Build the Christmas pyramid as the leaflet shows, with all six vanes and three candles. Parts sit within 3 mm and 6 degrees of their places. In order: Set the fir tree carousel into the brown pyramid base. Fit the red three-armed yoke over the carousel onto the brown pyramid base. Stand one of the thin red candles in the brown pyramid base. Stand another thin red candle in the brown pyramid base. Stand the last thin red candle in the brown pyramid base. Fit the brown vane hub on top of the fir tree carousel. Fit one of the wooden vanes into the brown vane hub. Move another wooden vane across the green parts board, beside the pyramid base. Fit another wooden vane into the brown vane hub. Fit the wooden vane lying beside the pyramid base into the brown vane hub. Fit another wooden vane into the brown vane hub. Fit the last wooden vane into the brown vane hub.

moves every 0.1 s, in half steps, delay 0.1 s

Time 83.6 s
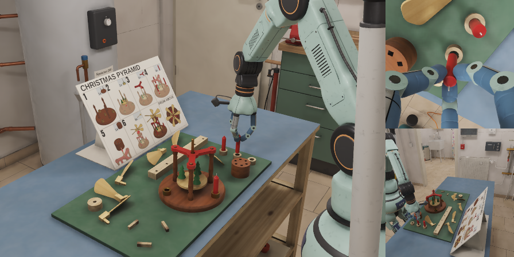C527 R539664562494599491554510583008t500488645i511506646m490506646e566542509

hold
hold
R484484490500494500500
R465466476502486501500
R444452461502476501500
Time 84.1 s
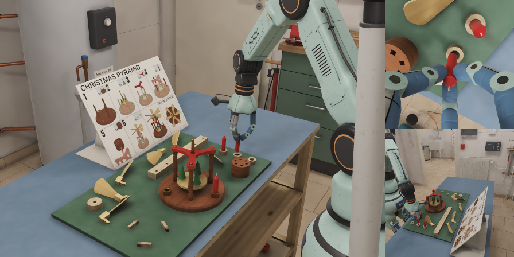C527 R538663562495599491553510584008t500488645i511506646m490506646e566541507

R428448450502470501500
R416454443502468499500
R410464439500468500500
R410478439500466500500
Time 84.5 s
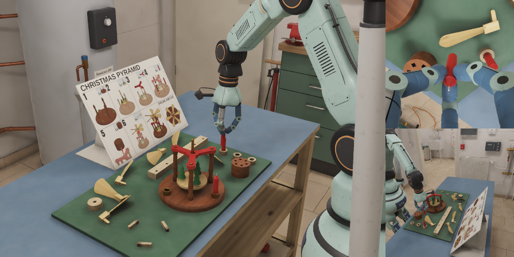C527 R523653552497600492534508594008t500488645i511506646m490506646e563536498

R412490442500466500500
R434508452500474500500
R459524460499482502500
R479534468499490502500
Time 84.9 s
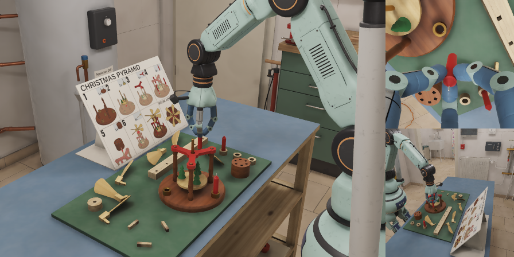C527 R505650539499600492512508599008t500488645i511506646m490506646e556537493

R492538475
R497538481
R499534481
R499520487
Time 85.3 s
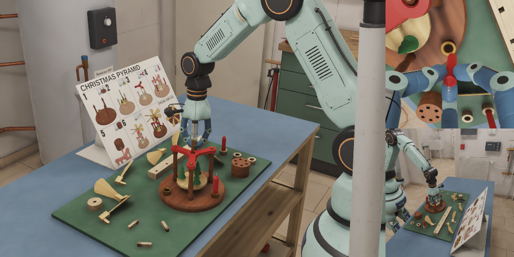C527 R502658534499600492507508599008t500488645i511506646m490506646e553539493

hold
hold
hold
R502508501500498500500
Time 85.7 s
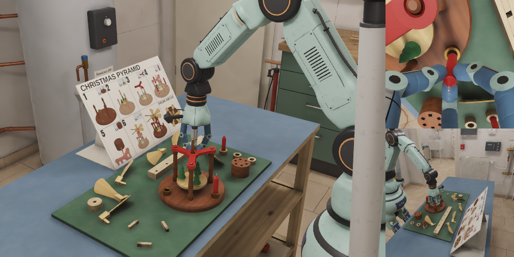C527 R502661532499600492507508599008t500488645i511506646m490506646e552540493

R502516499
R501518498
R500518500
R500520500
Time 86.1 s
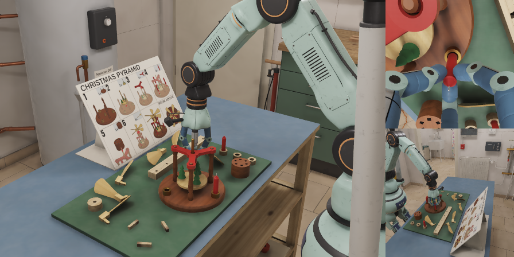C527 R502664532499600492506508600008t500488645i511506646m490506646e551541494

R500518500
R499510502
R500504500
R500502500
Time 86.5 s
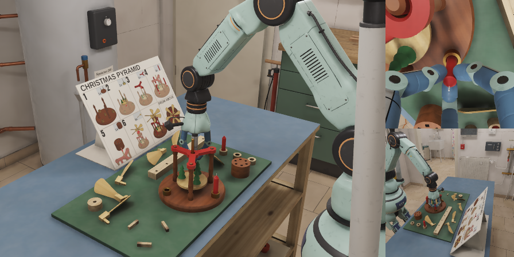C527 R502667532499600492506508599008t500488645i511506646m490506646e549542495

hold
Rt500508496i489493493m512495493
Rt500503499i496498498m504498498
Rt500499500i501501500m499500500
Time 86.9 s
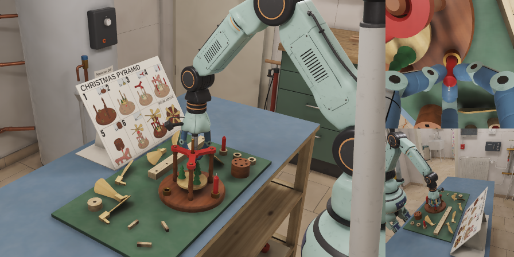C527 R502667532499600492506508599009t500488645i512506646m490506646e549542495

Rt500497500i502502500m497501500
Rt500496500i503502500m497502500
hold
Rm497502500
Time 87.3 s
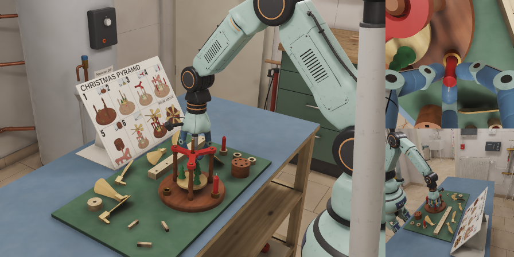C527 R502667532499600492506508599015t500484646i514508646m487507646e549542495

Rt500498500m497502500
Rt500498501i501501501
Rm498501501
Ri501501501
Rt500499500i501500500
hold
R500496500
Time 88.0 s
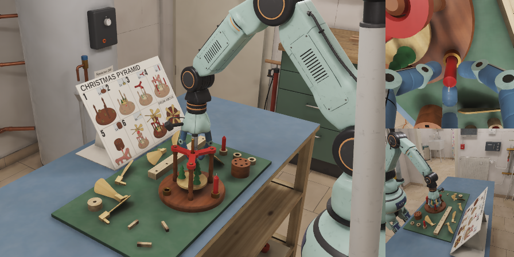C527 R502667532499600492506508599022t500481647i516510647m483510647e549542495

R500478500
R501456504
R505436522500496500500
R510428542500486500500
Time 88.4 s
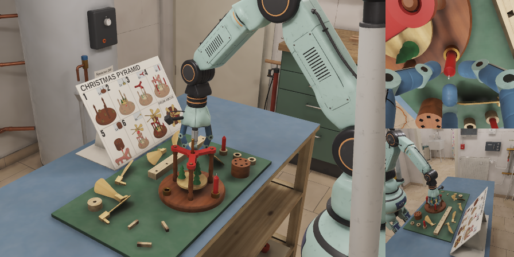C527 R503660533499600492506508600023t500481646i517510647m483510647e551540494

R526442560500458500500
R545464574501432498500
R556486585501418496500
R558502587501416496500
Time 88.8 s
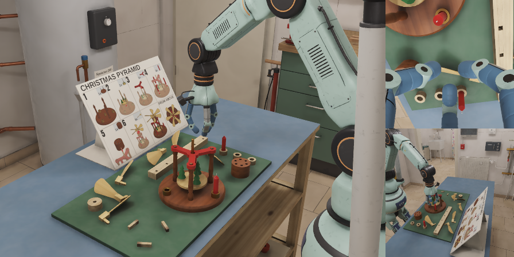C527 R510649547502600492470508595023t500481646i517510647m483510647e556538495

R560516588501414498500
R557528583499416498500
R546538568499428496500
R534542550499444496500
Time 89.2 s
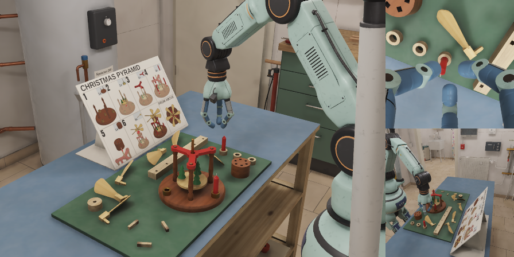C527 R523654565507600494420509559023t500481646i517510647m483510647e558543505

R519540530501464498500
R509538515500482500500
R503522503
hold
